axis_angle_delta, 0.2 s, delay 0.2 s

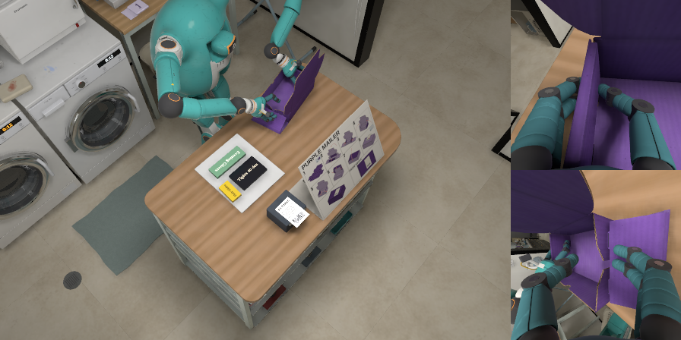R 469 -127 964, 40 67 -63, -2 -68 -73, 50, tips 0 -34 146, 12 33 147, -12 32 147. L 519 117 904, 77 9 -64, 1 -99 -12, 5, tips 0 10 143, 12 -12 146, -12 -11 146. Base. Camera 1010 -1207 2575, -26 41 -87, 88 47 -4

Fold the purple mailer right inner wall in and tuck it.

right position: 0.9 0.9 -0.4; rotation: -0.81 -0.44 -0.39 10.6; gripper: 5.1; thumb: 0.0 0.0 0.0; index: 0.0 0.0 0.0; middle: 0.0 0.2 0.0
left position: -0.1 0.0 -0.7; rotation: -0.49 -0.08 -0.87 0.3; gripper: 0.0; thumb: 0.0 -0.5 -0.1; index: 0.0 0.7 -0.2; middle: 0.0 0.6 -0.2
base: 0.0 0.0 0.0
